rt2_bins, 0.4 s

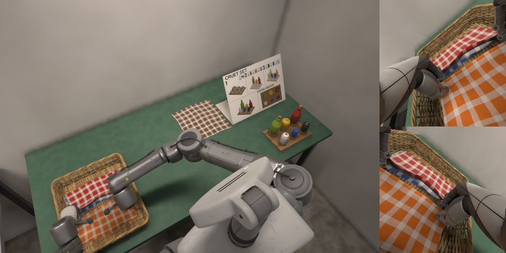R 542 245 33, 1 0 -100, 100 0 1, 7, tips 17 39 134, 25 62 135, 6 63 135, -12 63 131. L 541 449 33, 2 0 -100, -100 0 -2, 3, tips 17 -41 134, 25 -60 135, 6 -61 135, -11 -60 131. Base. Camera -41 192 1165, 55 -30 -78, -50 -87 -1

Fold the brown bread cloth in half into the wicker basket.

0 137 128 128 128 112 128 206 128 126 128 128 130 128 128 130 128 128 130 128 137 128 128 128 112 128 205 127 132 128 128 124 128 128 125 128 128 124 128 128 128 128
